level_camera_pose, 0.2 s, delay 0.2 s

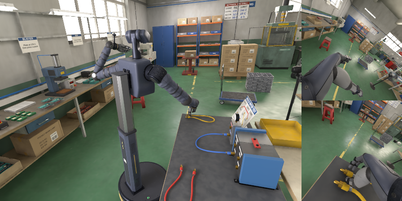R 356 843 1590, -19 98 8, 26 -3 96, 29, tips 15 25 124, 24 68 125, 6 69 125, -10 41 66, -21 39 60. L -221 155 1770, 94 31 18, 20 -4 -98, 96, tips 15 12 123, 21 -106 124, 4 -106 125, -13 -107 122, -28 -104 102. Base. Camera 867, -2 38 92, 100 6 0
R589711647481598508526497596029t500500500i500500500m500500500r500500500l500500500 L445539693594531518520496402096t500500500i500500500m500500500r500500500l500500500 B500500500

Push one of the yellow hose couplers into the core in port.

R589714648481598508526497596029l501500499
